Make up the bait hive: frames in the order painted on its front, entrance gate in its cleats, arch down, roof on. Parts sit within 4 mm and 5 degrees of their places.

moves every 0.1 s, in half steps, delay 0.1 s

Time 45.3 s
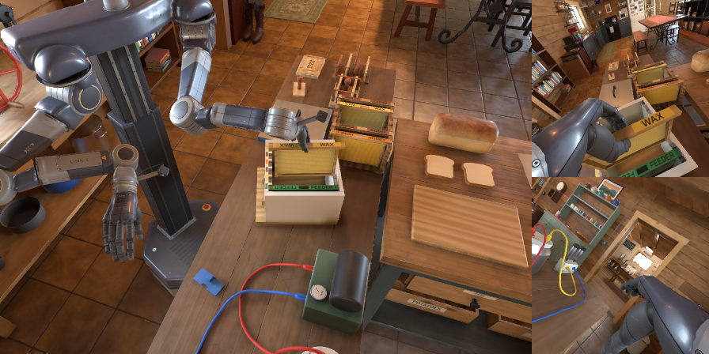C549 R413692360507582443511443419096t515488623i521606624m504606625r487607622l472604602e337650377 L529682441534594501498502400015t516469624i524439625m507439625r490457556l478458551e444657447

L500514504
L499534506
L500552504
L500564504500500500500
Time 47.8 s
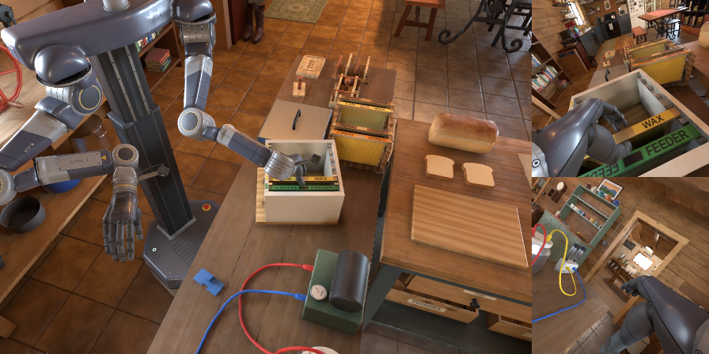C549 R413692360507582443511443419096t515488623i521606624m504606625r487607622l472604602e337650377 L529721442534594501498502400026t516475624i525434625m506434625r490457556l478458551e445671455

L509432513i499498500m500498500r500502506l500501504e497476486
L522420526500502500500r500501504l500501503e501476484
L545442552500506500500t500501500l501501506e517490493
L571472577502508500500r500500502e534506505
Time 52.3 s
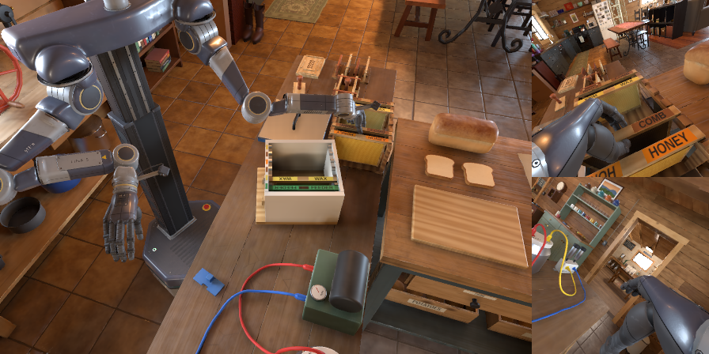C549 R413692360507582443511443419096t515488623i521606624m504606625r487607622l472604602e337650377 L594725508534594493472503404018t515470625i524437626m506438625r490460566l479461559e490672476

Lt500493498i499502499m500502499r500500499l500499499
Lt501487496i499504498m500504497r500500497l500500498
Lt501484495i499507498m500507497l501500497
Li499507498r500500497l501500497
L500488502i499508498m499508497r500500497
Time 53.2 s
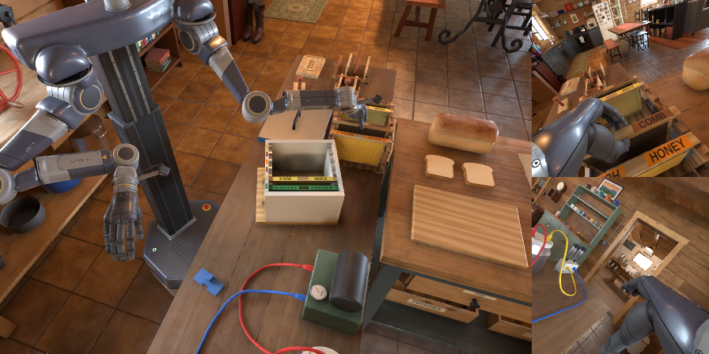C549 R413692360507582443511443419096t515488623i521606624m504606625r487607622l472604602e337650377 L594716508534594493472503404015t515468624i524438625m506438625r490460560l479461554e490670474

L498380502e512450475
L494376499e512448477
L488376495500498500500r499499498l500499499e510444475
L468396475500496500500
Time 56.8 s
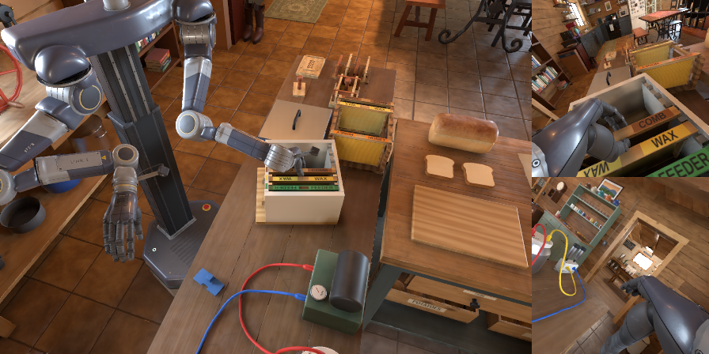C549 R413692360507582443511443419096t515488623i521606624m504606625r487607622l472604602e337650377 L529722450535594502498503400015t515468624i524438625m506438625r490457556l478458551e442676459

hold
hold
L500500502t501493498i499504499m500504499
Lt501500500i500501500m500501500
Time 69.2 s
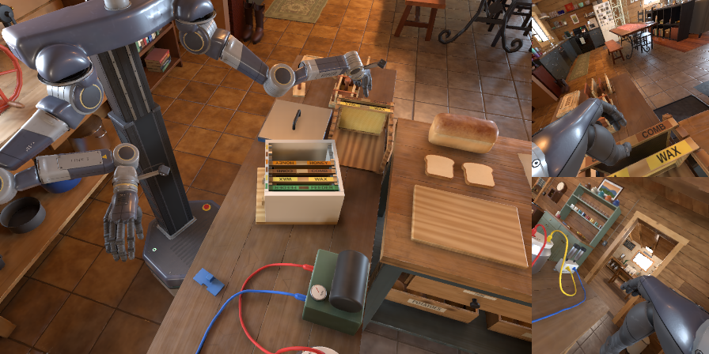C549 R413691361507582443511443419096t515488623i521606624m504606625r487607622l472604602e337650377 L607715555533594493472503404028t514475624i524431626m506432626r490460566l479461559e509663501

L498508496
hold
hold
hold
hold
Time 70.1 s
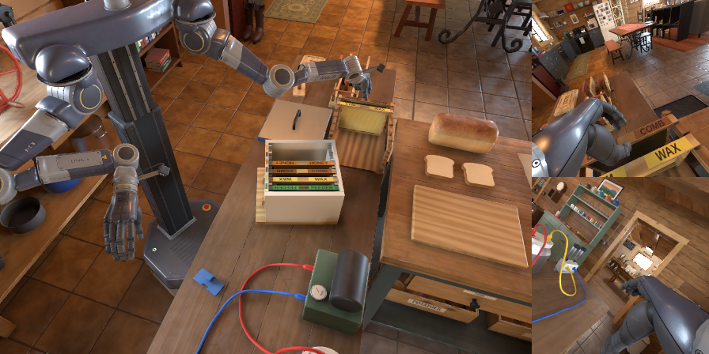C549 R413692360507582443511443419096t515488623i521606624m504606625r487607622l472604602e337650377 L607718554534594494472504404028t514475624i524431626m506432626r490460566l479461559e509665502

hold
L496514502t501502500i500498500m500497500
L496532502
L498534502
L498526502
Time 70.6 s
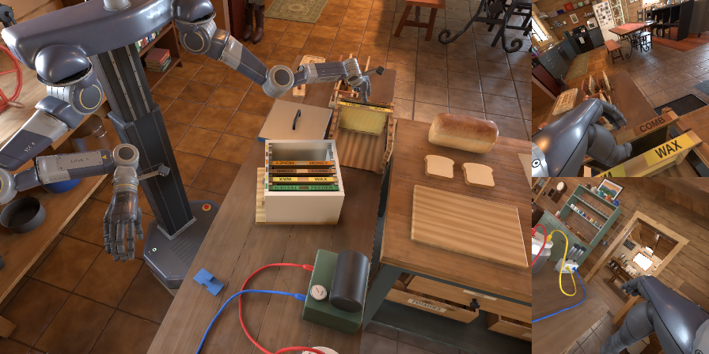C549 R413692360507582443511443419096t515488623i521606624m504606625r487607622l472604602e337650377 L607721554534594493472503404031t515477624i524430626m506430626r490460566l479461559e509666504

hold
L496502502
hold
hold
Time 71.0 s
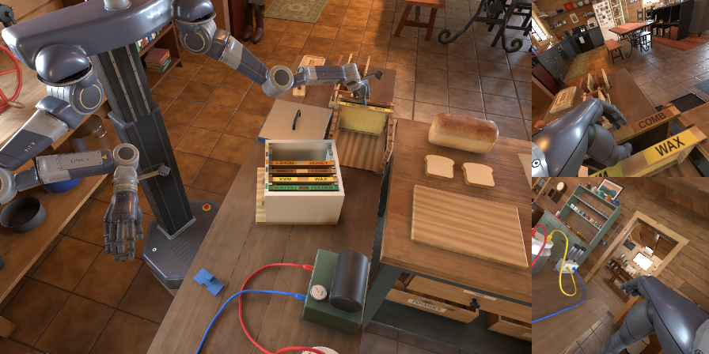C549 R413692360507582443511443419096t515488623i521606624m504606625r487607622l472604602e337650377 L607725555534594494472504404033t515477624i524429626m506429626r490460566l479461559e508667505

L498498500t500495500i500506500m500505500
Lt500494500i500507500m500506500
Li500507500m500506500
Lt500495500i500507499m500506499
Lt500496500i500507499m500506499
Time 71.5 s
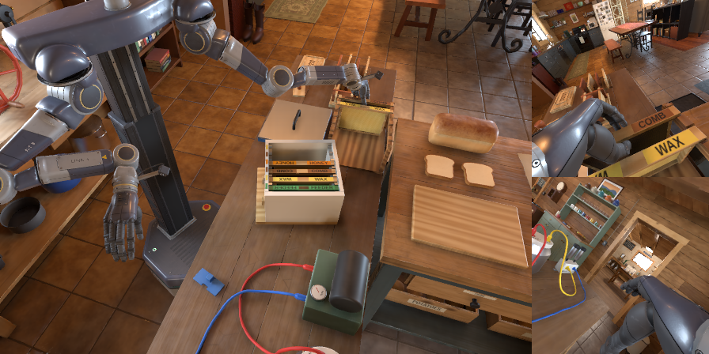C549 R413692360507582443511443419096t515488623i521606624m504606625r487607622l472604602e337650377 L607725555534594494472504404021t515472624i524436626m506435626r490460566l479461559e508667505

Lt500496500i500505500m500506500
Lt500499500i499501500m500501500
Lt500492498i499504499m500502499r500500499
Lt501486496i498506497m500504497r500500497l501500498
Lt501482494i498509496m499507496
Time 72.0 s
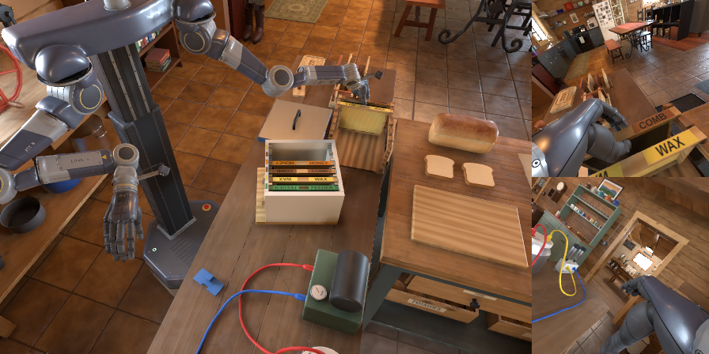C549 R413692360507582443511443419096t515488623i521606624m504606625r487607622l472604602e337650377 L607725555534594494472503404016t515470625i524439626m506439626r490460566l479461559e508667505

L498496502t501484495i498509497r500500497l501500497
L498478502t501483495i499510497m499508497r500500497l501500497
L498454502r500500497
L498426500r500500497l500500498
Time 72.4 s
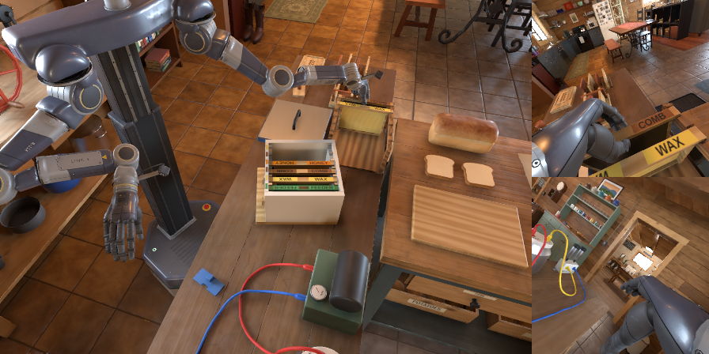C549 R413692360507582443511443419096t515488623i521606624m504606625r487607622l472604602e337650377 L607722555534594493472503404015t515469624i524439626m506439625r490460562l479461556e509666504

R496500500 L496404500t502483495r500500497l500500498e511466469
L496386500e515454467
L496376498r500499497l500499498
L491374493
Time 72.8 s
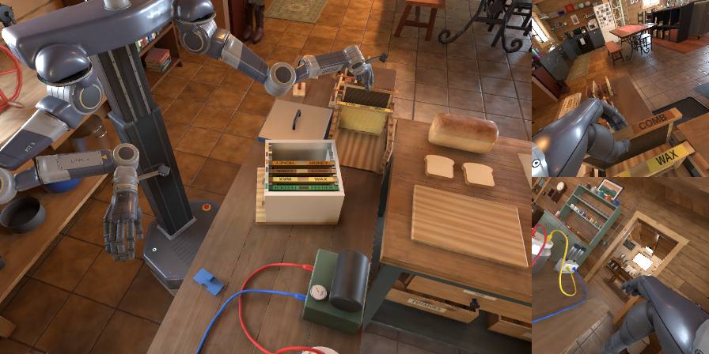C549 R413692360507582443511443419096t515488623i521606624m504606625r487607622l472604602e337650377 L607701554534594493472504404015t514469624i524440625m506439625r490460559l479461553e511657497

L481380484500498500500
L458412456500496500500e487478443
L432446428500494500500t503483495r499499499l500499499e463502416
L418476410500492502500e444524411
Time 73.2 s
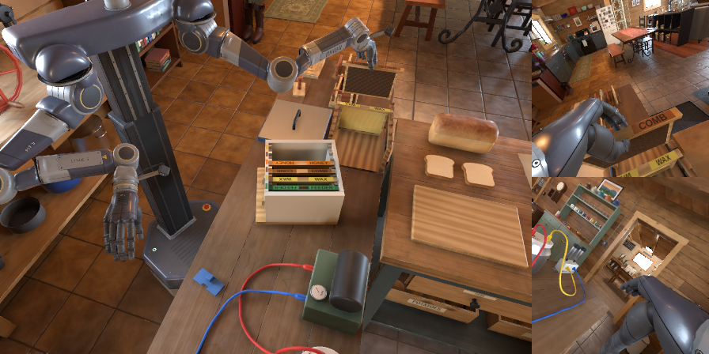C549 R413691361507582443511443419096t515488623i521606624m504606625r487607622l472604602e337650377 L603680550534594494473503404015t514469624i524440625m506439625r490459557l479460552e511652490

L412492408500492502500e431532415
L412500408500492500500i498509497r500498499l500499499e423534423
L412502408500490500500e420532433
L412502408500490502500e417532442
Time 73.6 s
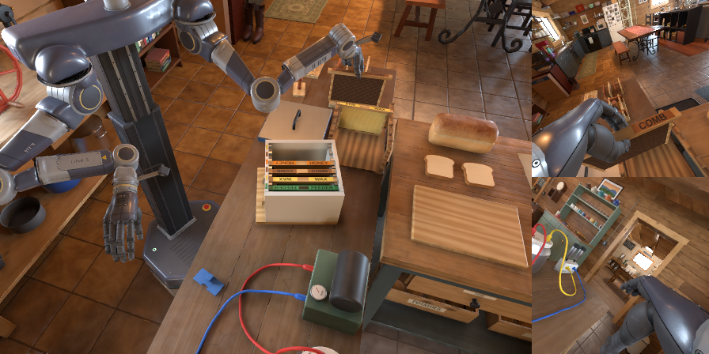C549 R413692360507582443511443419096t515488623i521606624m504606625r487607622l472604602e337650377 L584677529535594496479503402015t515470625i524440626m506439625r490458556l478459551e496658471

L414502408500492502500e416530452
L414500408500492502500e413526460
L414500408500490502500e415522466
L414502408500490500500e414520472
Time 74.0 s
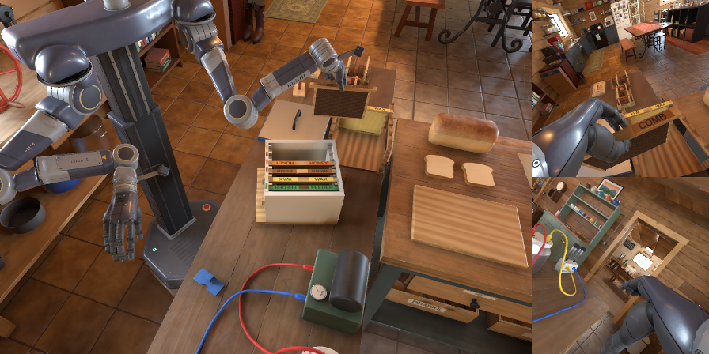C549 R413692360507582443511443419096t515488623i521606624m504606625r487607622l472604602e337650377 L563677506535594498486503401015t515470625i524440626m506439625r490457556l478458551e472666458

L414502408500492500500e416516478
L416500408500492502500e421510485
L416500410500492502500e426508491
L421504415500492502500e432506494
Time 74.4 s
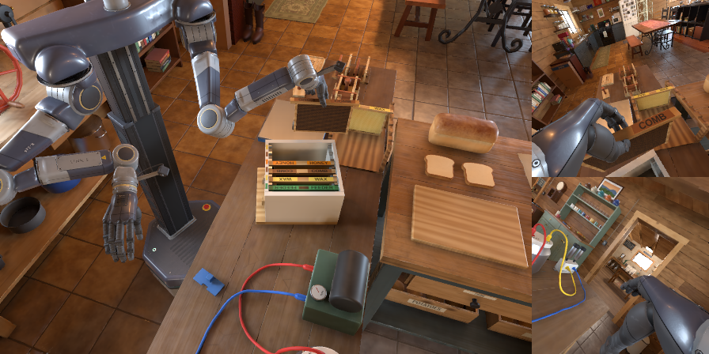C549 R413692360507582443511443419096t515488623i521606624m504606625r487607622l472604602e337650377 L546677488535594500492503400015t515470625i524440626m506439625r490457556l478458551e458669454

L430508425502492500500e437494490
L449518445502494500500e445488491
L469528467e464496499
L487520489
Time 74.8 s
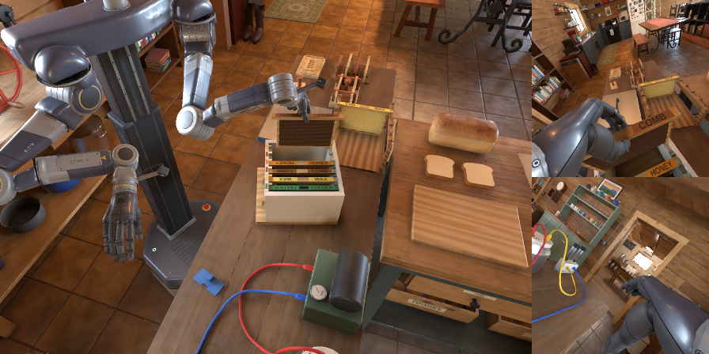C549 R413692360507582443511443419096t515488623i521606624m504606625r487607622l472604602e337650377 L530680470535594502498503400015t515470625i524440626m506439625r490457556l478458551e442668453

hold
hold
hold
L500498502
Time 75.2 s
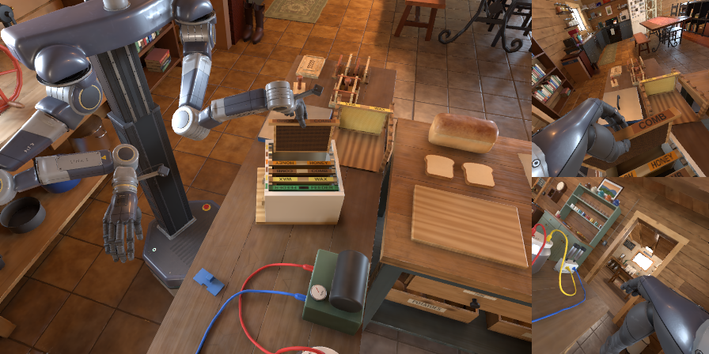C549 R413692360507582443511443419096t515488623i521606624m504606625r487607622l472604602e337650377 L530682469534594502498503400015t515470625i524440626m506439625r490457556l478458551e441669453

hold
hold
L502498504
hold
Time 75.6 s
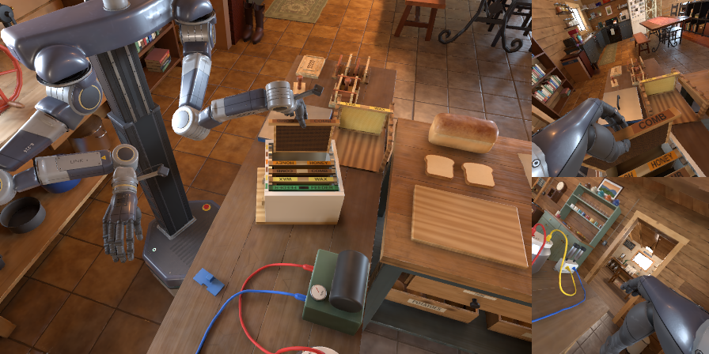C549 R413692360507582443511443419096t515488623i521606624m504606625r487607622l472604602e337650377 L530682469534594502498503400015t515470625i524440626m506439625r490457556l478458551e441669453

hold
hold
L500516504498498500500
L500536504
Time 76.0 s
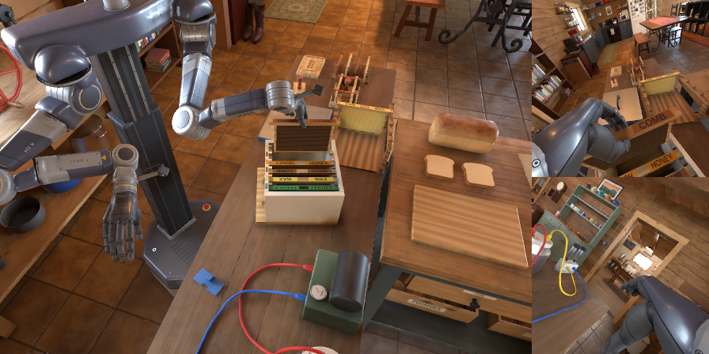C549 R413692360507582443511443419096t515488623i521606624m504606625r487607622l472604602e337650377 L530682469534594502498503400015t515470625i524440626m506439625r490457556l478458551e442669453

L500554504
L500564504
L500576504e488528521
L500584504e488528523
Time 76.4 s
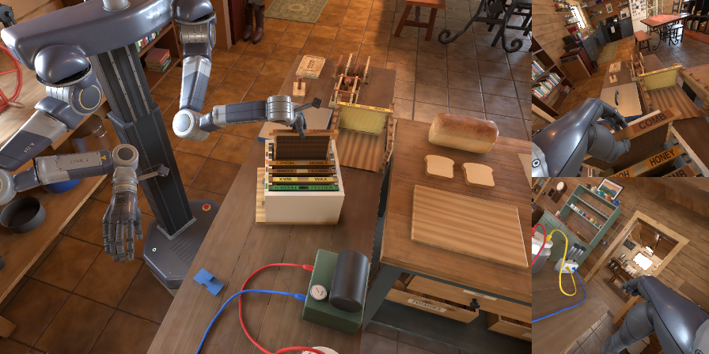C549 R413692360507582443511443419096t515488623i521606624m504606625r487607622l472604602e337650377 L530695469534594502499503400015t515470625i524440626m506439625r490457556l478458551e440674457

L500586502e492530525
L500580502e496526524
L498570504e498520520
L498556504
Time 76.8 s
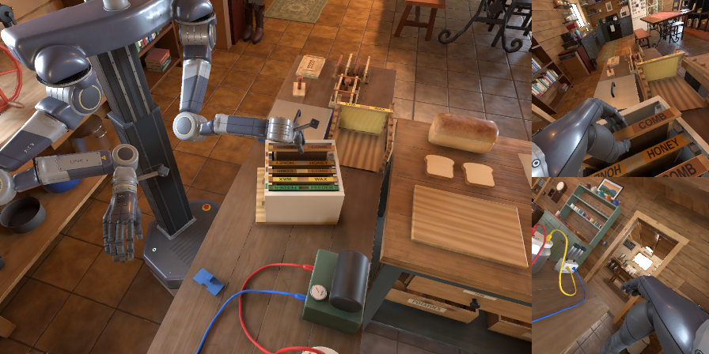C549 R413692360507582443511443419096t515488623i521606624m504606625r487607622l472604602e337650377 L530714469534594502499503400015t515470625i524440626m506439625r490457556l478458551e438681463

L500540502
L500526502
L500512504
hold
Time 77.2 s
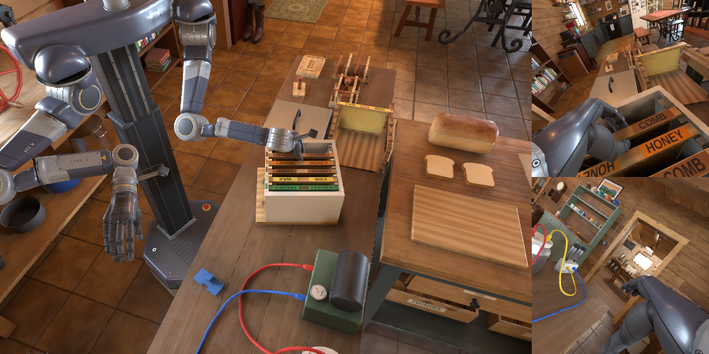C549 R413692360507582443511443419096t515488623i521606624m504606625r487607622l472604602e337650377 L530722470534594502499503400015t515470625i524440626m506439625r490457556l478458551e438683466

hold
L500500502t501487496i499507498m500505498
Lt500496499i500502499m500502499
Lt500501500i500499500m500499500
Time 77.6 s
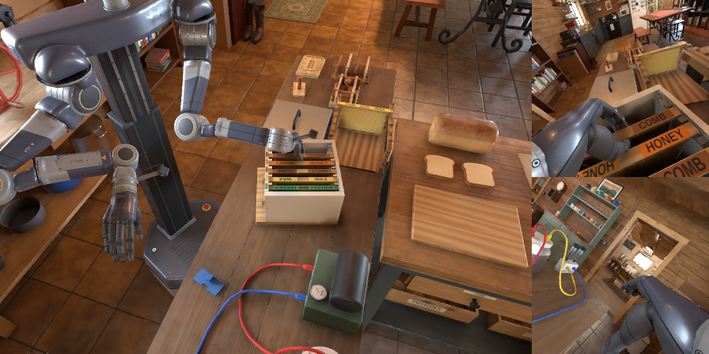C549 R413692360507582443511443419096t515488623i521606624m504606625r487607622l472604602e337650377 L530723469534594502499503400015t515470625i524439626m506439625r490457556l478458551e438684466

Lt500502500i500498500m500498500
L500492502t500503500i500497500m500497500
L500486502t500505500i500496500m500496500
L498474502t500506500i500494500m500495500r500502504l500502504
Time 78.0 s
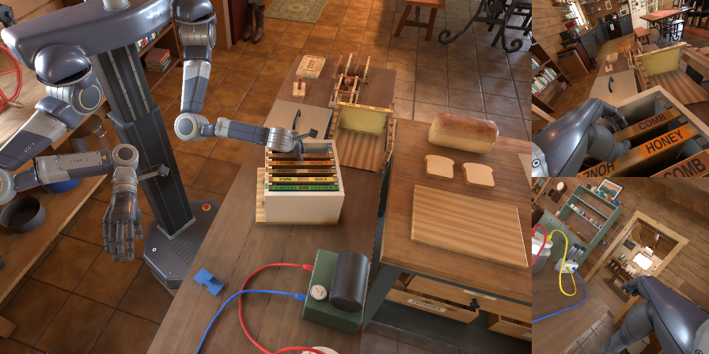C549 R413692360507582443511443419096t515488623i521606624m504606625r487607622l472604602e337650377 L530722470534594502499503400021t515472625i524436626m506436625r490457556l478458551e438684466

L498460502t500504500i499496500r500501503l500501503
L500450504t500501500r500502507l501502506
L500450504t500499500r500501504l501501503
L500468504r500500504l500500502
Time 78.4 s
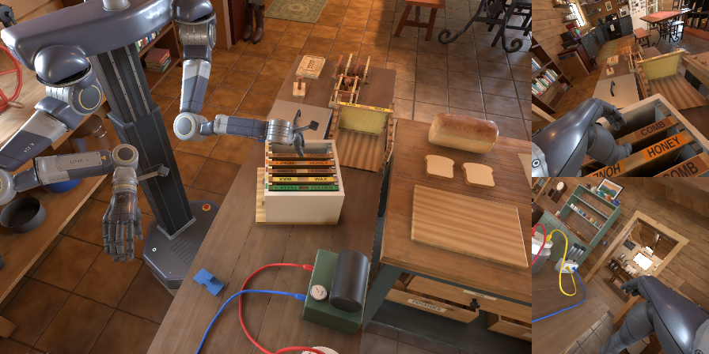C549 R413692360507582443511443419096t515488623i521606624m504606625r487607622l472604602e337650377 L530712469534594502498503400029t515476625i524432626m506432625r490459561l478460555e438682464

Lr500500502l500500502
Lt500499500r500500502l501501502
Lr500500502l501501503
Lr500500502
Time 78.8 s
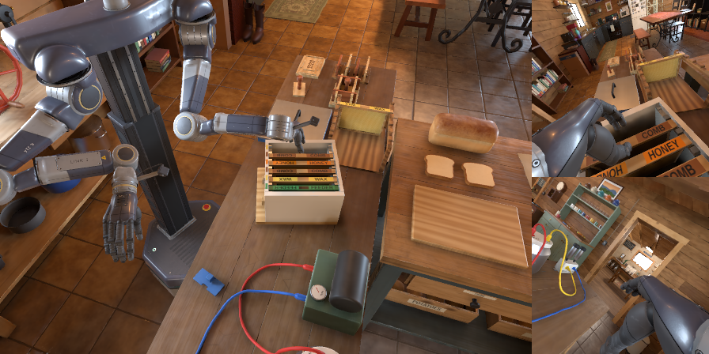C549 R413692360507582443511443419096t515488623i521606624m504606625r487607622l472604602e337650377 L530710470534594502499503400028t515475625i523432626m506432625r490459565l479461558e438681463

Lr500501501
Lt500501500i500498500
Lt500509502i499489502m500509494
Lt500522502i497476502m499519478
Lt500531499i494470499m500524460
Lt500528497i493474496m500515459
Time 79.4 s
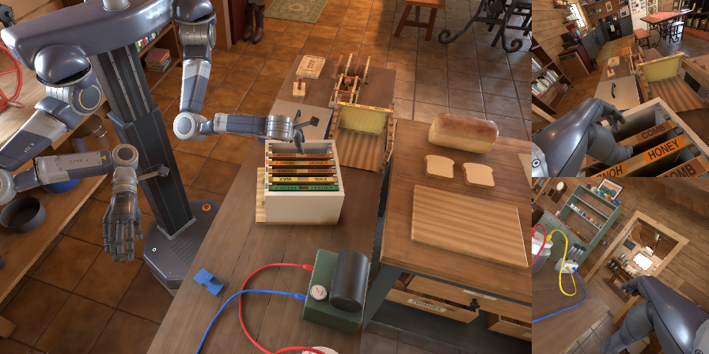C549 R413692360507582443511443419096t515488623i521606624m504606625r487607622l472604602e337650377 L530710470534594502499503400038t515484626i522420628m506442617r490460566l479461560e438681463

Lm501505473
Lt500508498
Lm500500496
Lm500500498
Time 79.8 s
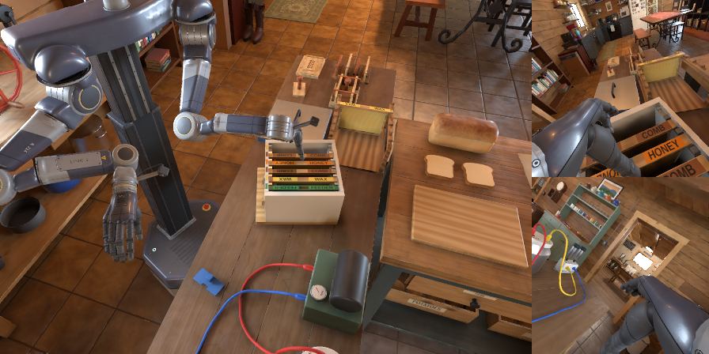C549 R413692360507582443511443419096t515488623i521606624m504606625r487607622l472604602e337650377 L530710470534594502499503400070t515511623i516395624m506457576r490460566l479461560e438681463

hold
L511498513t500493501i499513501e505496494
L527496531500502498500t500489501i499517501e514498497
L546496548500506496500t501487501i500515501e526504502
L559494564500508496500t500488500i500513500
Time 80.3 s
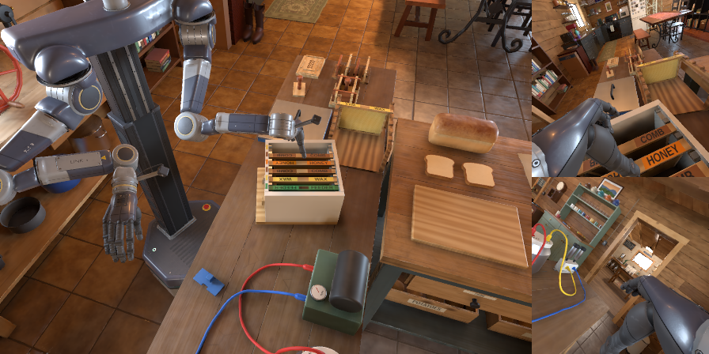C549 R413692360507582443511443419096t515488623i521606624m504606625r487607622l472604602e337650377 L534709473535594502497503400056t515503624i515409625m506457574r490460566l479461560e441681463

L566492572498506496500t500488500i500513500
L570492575499508494500t500487500i500512500
L570492575501508494500t500488500i500511500
L568492572501508494500t500489500i500505500e554496505
